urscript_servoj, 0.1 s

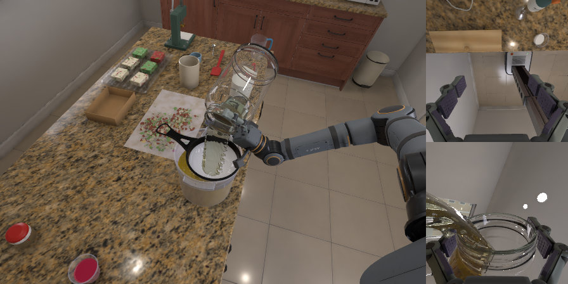R joints -37 64 103 -117 -62 58, 480 -426 355, 85 10 51, -51 37 78, 102. L joints 1 138 116 135 -72 18, 403 335 452, 0 0 -100, 0 -100 0, 106. Torso joints 928. Camera 381 63 835, 12 -63 -76, -96 -27 7
servoj([-0.6491, 1.1186, 1.7956, -2.0367, -1.0855, 1.0160]) # right
rq_move(11) # right
servoj([0.0173, 2.4083, 2.0323, 2.3586, -1.2496, 0.3193]) # left
rq_move(0) # left
set_torso([0.928])

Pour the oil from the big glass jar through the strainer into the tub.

servoj([-0.7012, 1.1951, 1.8038, -1.9997, -1.0719, 0.9256]) # right
rq_move(35) # right
servoj([0.0219, 2.3965, 2.0345, 2.3486, -1.2554, 0.3241]) # left
